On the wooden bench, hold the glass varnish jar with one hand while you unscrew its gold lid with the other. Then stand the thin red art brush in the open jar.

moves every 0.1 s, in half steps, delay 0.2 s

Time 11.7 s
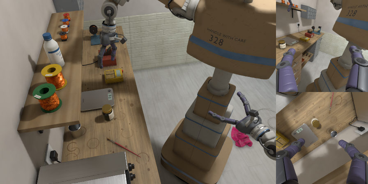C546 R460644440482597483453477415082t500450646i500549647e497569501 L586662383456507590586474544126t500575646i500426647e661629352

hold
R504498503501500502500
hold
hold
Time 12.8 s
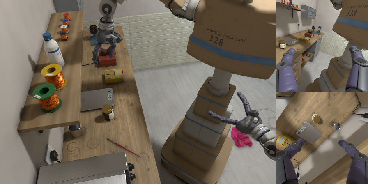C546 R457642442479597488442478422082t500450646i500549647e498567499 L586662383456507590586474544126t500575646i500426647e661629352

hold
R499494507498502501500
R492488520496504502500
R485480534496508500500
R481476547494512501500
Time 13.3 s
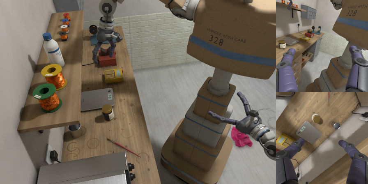C546 R457642442479597487441477422082t500450646i500549647e498567500 L586662383456507590586474544126t500575646i500426647e661629352

R479476557491514500500
R479478566488516499500e504502558
R480482574486516498500e507504565
R487488575485516496500e505514571
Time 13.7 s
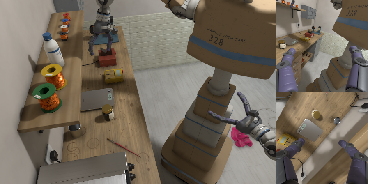C546 R453638451478596484435473428082t500450646i500549647e498568509 L586662383456507590586474544126t500575646i500426647e661629352

R493498572483516493500e504526572
R503510565481516489500e504538572
R514522551478512486500e501548566
R523532533476506483500e499560563
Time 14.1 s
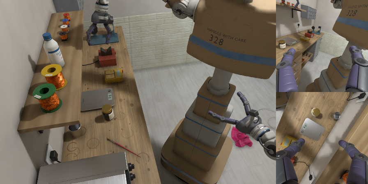C546 R449636469480594473425467442082t500450646i500549647e500571527 L586662383456507590586474544126t500575646i500426647e661629352

R532540511475500481500e495570549
R541542489475496481500e490578534
R551540464473490482500e486584522
R561532442474482484500e482580504
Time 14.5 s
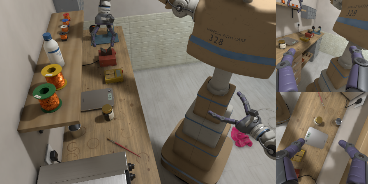C546 R454644473491589456419468451082t500450646i500549647e500585541 L586662383456507590586474544126t500575646i500426647e661629352

R569522427475476485500e478574486
R575512417476472487500
R581500410478468491500e472564460
R581490410479466494500e470554448
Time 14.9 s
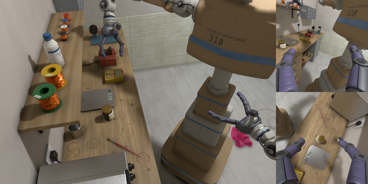C546 R465651461506581441422468447082t500450646i500549647e496603543 L586662383456507590586474544126t500575646i500426647e661629352

R582478412481466498500e470540439
R582472421486466503500e475528434
R578470431489468505500e478512435
R575468439490468507500e479502434
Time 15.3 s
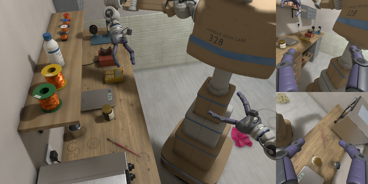C546 R485649439527570434437461433082t500450646i500549647e490614532 L586662383456507590586474544126t500575646i500426647e661629352

R565468451490472507500e483498442
R555472462493476508500e489494450
R547478473495480507500e491492458
R537480480496484506500e494490465
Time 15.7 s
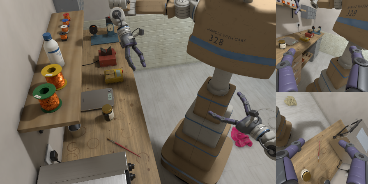C546 R499642426538567437456453423082t500450646i500549647e486615520 L586662383456507590586474544126t500575646i500426647e661629352

R525486488498490505500
R515492495
R508496498498498501500
hold
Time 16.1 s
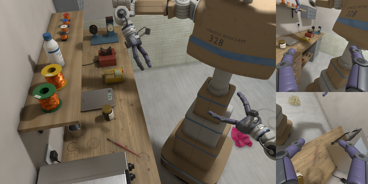C546 R506639422541568440466450420082t500450646i500549647e485613513 L586662383456507590586474544126t500575646i500426647e661629352

hold
L504498503
R503502501 L504504503
R503512501e500518491 L504512503e489510501
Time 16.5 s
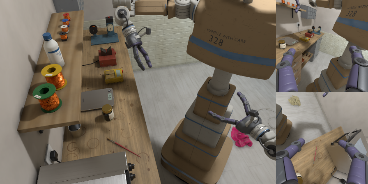C546 R506639422542568439467450420082t500450646i500549647e485613513 L586662383456507590586474544126t500575646i500426647e661629352

R504522503e499532489 L504520503e487522502
R504528503e499540489 L502528504e489532501
R503536501e499546489 L502536504e489538501
R504544500e498550492 L504544503e487542502
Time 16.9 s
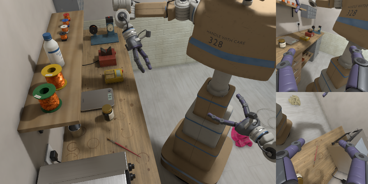C546 R506643422542568439466450420082t500450646i500549647e485616512 L586666383456507590586474544126t500575646i500426647e661632352

R504550500e499552494 L504550503e486542503
R504546503e499548494 L504546503e487540502
R504536503e499544494 L504536503e491538500
R503536501e498542492 L504534503e493538499
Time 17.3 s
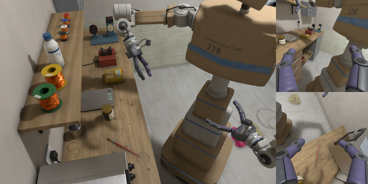C546 R506654422542568440466450420082t500450646i500549647e485627512 L586677383457507590586474544126t500575646i500426647e659641353

R504540500e498546492 L504538503e493540499
R504540500e498546492 L504540503e493540499
R504538503e498544492 L504538503e493540499
R504536503e498544492 L504538503e493540499
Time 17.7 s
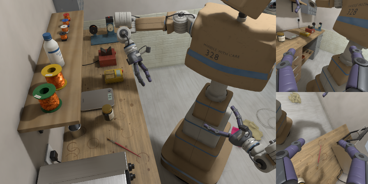C546 R506663422542568439466450420082t500450646i500549647e485637512 L586685383456507590586474544126t500575646i500426647e659651353

R503536501e498544492 L504538503e493542499
R503540501e498546492 L502538504e493542499
R503542501e498546492 L502540504e493542499
R504538500e498546492 L504538503e495542498
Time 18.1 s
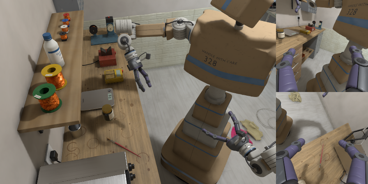C546 R506672422542568439466450420082t500450646i500549647e485646511 L586695383456507590586474544126t500575646i500426647e658660352

R504536500e498544492 L504538503e495542498
R504540503e498546492 L504540503e495542498
R504542503e499546494 L504540503e495542498
R503542501e498546492 L504540503e495544498
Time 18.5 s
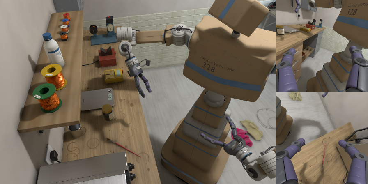C546 R506680421542568439466449421082t500450646i500549647e484656511 L586703383456507590586474544126t500575646i500426647e658670352

R503540501e498544492 L504540503e493544499
R503538501e498544492 L504538503e495544498
R503540501e497544495 L502540504e495544498
R504538503e497544495 L502538504e495544498
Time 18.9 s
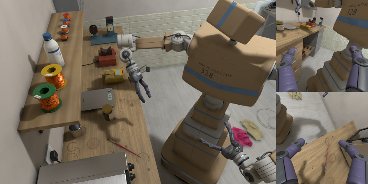C546 R506691422542568439466450420082t500450646i500549647e484666510 L586714383456507590586474544126t500575646i500426647e658680352

R504538503e497544495 L504538503e495544498
R503540501e497544495 L504538503e495544498
R504536500e497542493 L504534503e496546497
R503526501e497538488 L504526503e501546497
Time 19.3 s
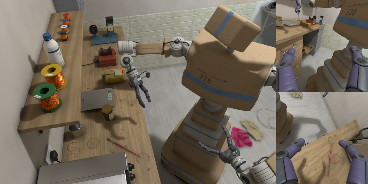C546 R506700422541568439466450420082t500450646i500549647e484676510 L586723383456507590586474544126t500575646i500426647e658690351

R503518501e497530490 L504520503e499536498
R504508500e498516492 L502510504e496516500
L503500505e494502501
hold
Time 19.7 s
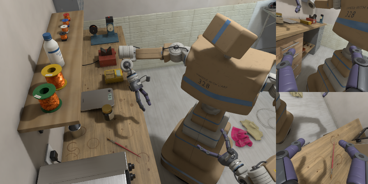C546 R506706422542568439466450420082t500450646i500549647e483684510 L586728382456507590586474544126t500575646i500426647e659700351

hold
hold
hold
R489498505505504502500
R475498508512506506500 L504498503
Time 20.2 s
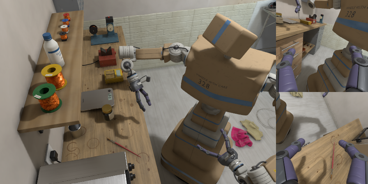C546 R506706422542568439466450420082t500450646i500549647e483685510 L586729383456507590586474544126t500575646i500426647e658701351

R459496511520508508500
R443496516525512510500
R432496520528516513500
R424500521529518515500
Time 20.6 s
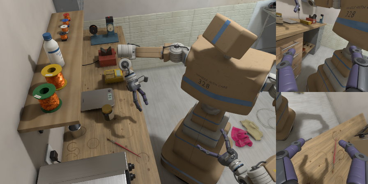C546 R502707423538572443465454418082t500450646i500549647e483677509 L586729383456507590586474544126t500575646i500426647e658701351

R421502520530518516500
R424504521531518518500
R424506521532520520500
R425510521529520519500
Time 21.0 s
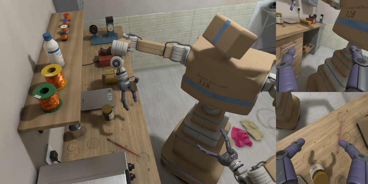C546 R484708428524587458458470414082t500450646i500549647e485659506 L586729383456507590586474544126t500575646i500426647e658701351

R426514518527518520500e524452435
R429516519527518520500e526460430
R431516518526518521500e524476426
R437516517523516520500e520492426
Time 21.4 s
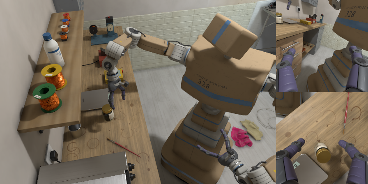C546 R466710433508597476449483416082t500450646i500549647e489646495 L586729383456507590586474544126t500575646i500426647e658701351

R456514510519512515500
R472510507512508512500
R489506505
hold
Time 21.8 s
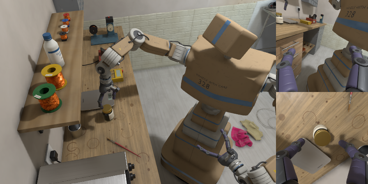C546 R452714437494599492441490420082t500450646i500549647e494643482 L586729382456507590586474544126t500575646i500426647e658701351

hold
hold
hold
hold
R502510499503502496500t500505500i500495500
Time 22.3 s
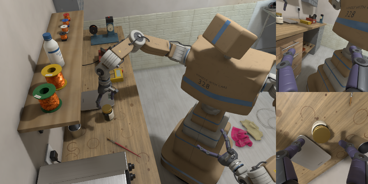C546 R450715437491599494440490421082t500450646i500549647e494644481 L586729383456507590586474544126t500575646i500426647e659701351

R500524500505502496500
R499538498505500493500i500495500
R499542498505500491500t500502500
R502534499504500494500
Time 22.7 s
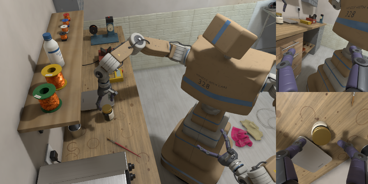C546 R449718437494600497439494421074t500454646i500545647e494646477 L586729382456507590586474544126t500575646i500426647e658701351

R504522503t500497500
R505508502500500500500t500503500i500492500
Rt500500499i500499500
R504498503t500506500i500493500
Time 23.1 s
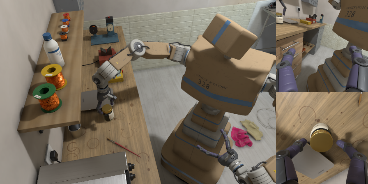C546 R449725437498600499439498421073t500454646i500543647e494651472 L586729382456507590586474544126t500575646i500426647e658701351

Rt500501500i500503500
Rt500505500i500495500 Lt500495500i500506500
R506500504t500505500i500495500 Lt500488500i500512500
Ri500495500 Lt500488500i500512500
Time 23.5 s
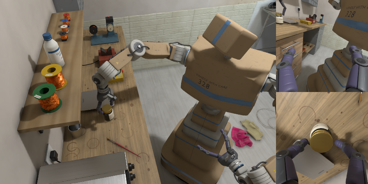C546 R449725436498600499439498421064t500458646i500539647e494651472 L586729382456507590586474544126t500575646i500426647e659701351

R504498505t500505500i500495500 Lt500490500i500511500
Rt500505500i500495500 Lt500493500i500511500
Rt500505500i500495500 Lt500495500i500504500
Rt500506499i500491498 Lt500495500i500504500
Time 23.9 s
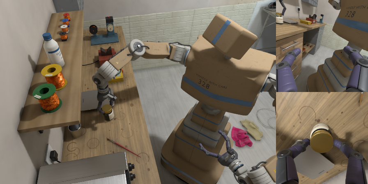C546 R449726437498600499439498421055t500463646i500535647e493651472 L586729383456507590586474544105t500561646i500439647e658701351

Rt500519495i500471491 Lt500499500i500505500e504494498
Rt500532488i500455479 Lt500490501i500524499e513490496
Rt500536486i500451475 Lt500498500i500502500e517488494
Rt500536485i500450474 Lt500496500i500504500e517488494
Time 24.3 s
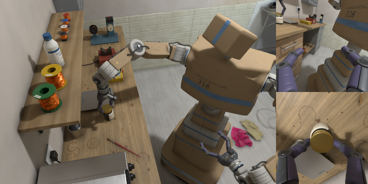C546 R449726437498600499439498421049t500466646i500532646e493651472 L586729383457507590586474544091t500555647i500448647e659701351

Rt500536486 L498498505498496501500t500502499i500490500
L482496509498490501500e517514503
R507494501t500535486 L462494514496482500500
R512486497 L441492520491472500500
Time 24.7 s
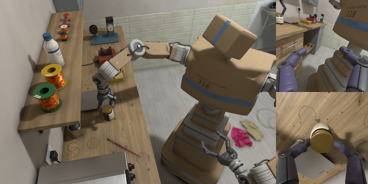C546 R449726437498600499439498421047t500468645i500532646e493652472 L586729383456508589586475545080t500551647i500454647e664700350

R525478488500500500500 L422494522488462499500
R546474471 L414492524487458500500
R564474458502500499500e521478483 L412494525487456502500i500499500
R579480448501500497500e523478478 L409496524487456502500
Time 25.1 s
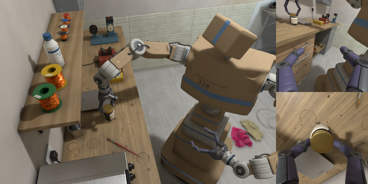C546 R452724434498600499439498421047t500468645i500532646e494650472 L570728387437514577574478564087t500552646i500449647e668709353

R586486443e523484473 L411498523487456500500
R587492440e526486467 L412500525487456500500
R585494441e530490461 L412504525487458500500
R587496440499500498500e530498457 L409508528487458500500
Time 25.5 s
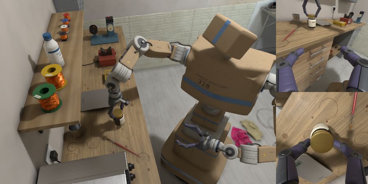C546 R468721422499600500439499421047t500468645i500532646e498645469 L550728392417520552550485585087t500552646i500448647e664719359

R581498443e533500453 L409510528486458498500
R582502445e537498453 L407512527486458498500
R574506451501500497500e538504455 L410514526486462498500
R558510463 L418518520490472498500
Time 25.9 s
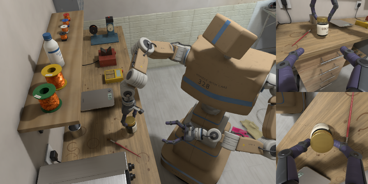C546 R484721410499600500439499421047t500468645i500532646e504643461 L532730396407523527526493596087t500552646i500448647e651726368

R539512475 L422518513493480499500e428494548
R523508487 L428518508
R512504497 L436516505
R504500500 L444514505
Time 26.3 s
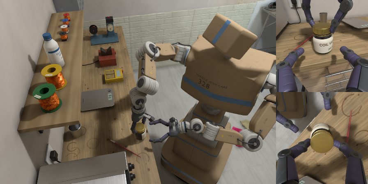C546 R496724401500600501439501421047t500468645i500532646e510645454 L513734399403525505505499600087t500552646i500448647e634729381

L455510504
L469508504
L481504502
hold
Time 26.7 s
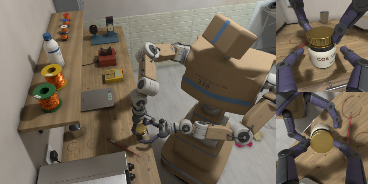C546 R497726400500600500439501421047t500468645i500532646e510646453 L499737400403525503503500600087t500552646i500448647e624725387

hold
hold
hold
hold
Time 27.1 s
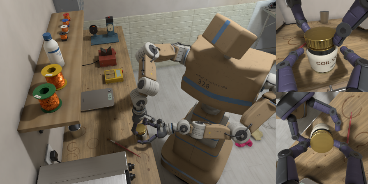C546 R497726400500600500439501421047t500468645i500532646e510646453 L497738400403526503503500600087t500552646i500448647e621723389

L504494503
hold
hold
hold
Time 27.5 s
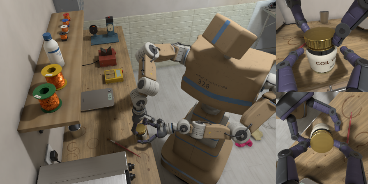C546 R497726400500600500439501421047t500468645i500532646e510646453 L497738400403526503503500600087t500552646i500448647e621723389

hold
Lt500495500i500504500
L504496500
R504496503 Li500504500
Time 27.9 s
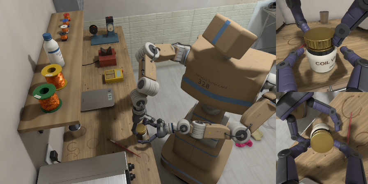C546 R497726400500600500439501421047t500468645i500532646e510646453 L497738400403526503503500600087t500552646i500448647e621723389

Lt500498500i500504500
Li500504500
Lt500502500i500504500
Lt500504500i500504500
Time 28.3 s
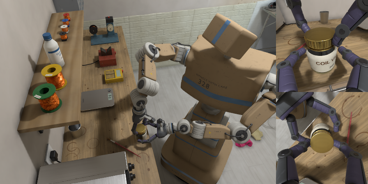C546 R497726400500600500439501421047t500468645i500532646e510646453 L497738400403526503503500600077t500547646i500453647e621723389

Lt500503500i500505500
Li500505500
Li500505500
Li500505500
Li500505500
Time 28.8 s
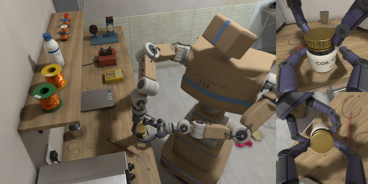C546 R497726400500600500439501421047t500468645i500532646e510646453 L497738400403526503503500600075t500550646i500459647e621723389

Lt500492500i500509499
Lt500479498i500526494
L503496501t500466494i500543484
Lt500467491i500548478
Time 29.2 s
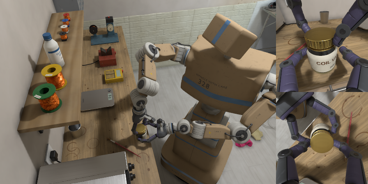C546 R497726400501600500439501421047t500468645i500532646e510646453 L497738400403526503503500600070t500549646i500462647e621723389

L504496503
Lt500463488i500552474
hold
R503496501
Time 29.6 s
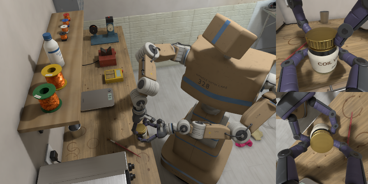C546 R497726400501600501439501421047t500467645i500531646e510646453 L497738400403526503503500600055t500539645i500467646e621723389

hold
hold
L504496500
hold
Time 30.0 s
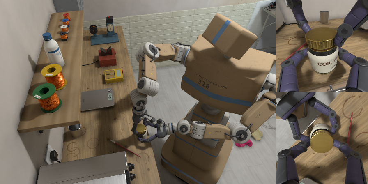C546 R497726400501600501439501421047t500467645i500531646e510646453 L497738400403526503503500600055t500538645i500467646e621723389

hold
hold
R503498501
hold
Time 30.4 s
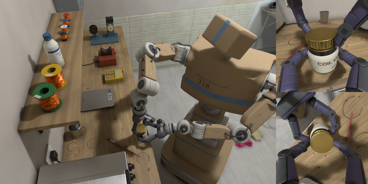C546 R497726400501600501439501421047t500467645i500531646e510646453 L497738400403526503503500600055t500538645i500467646e621723389

R503496501498490501500
R503496501498464501500
R501496502498436501500
R501496502500412500500
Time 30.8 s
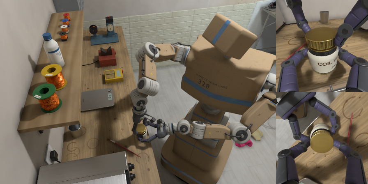C546 R497726400501600500441501419047t500467645i500531646e510645453 L497738400403526503503500600055t500538645i500467646e621723389

R503496501500398500500 Li500550477
R503496501498390501500e505500496
R503498501498392501500 L504496503
R501498502500392500500e502506495
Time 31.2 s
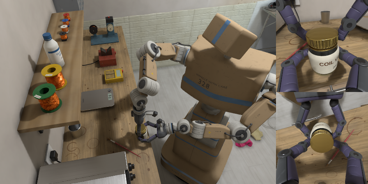C546 R497726400501600501497501400047t500467645i500531646e511643454 L497738400403526502502500600054t500538645i500468645e621723389

R501498502500392500500
R501496502500392500500e504506494
R501496502499392503500
R501496502499394503500e503508492
